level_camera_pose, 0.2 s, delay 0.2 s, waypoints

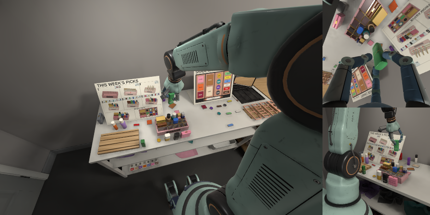R 63 425 441, 3 96 27, -42 -23 88, 32, tips 0 -19 147, 23 12 148, -24 13 148. Base. Camera 693, 0 77 64, 100 0 0
R516606360503596527458477588032t500500500i500500500m500500500 B500500500

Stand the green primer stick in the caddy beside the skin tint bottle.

R516624343508596527477476594018i496499499m504500499
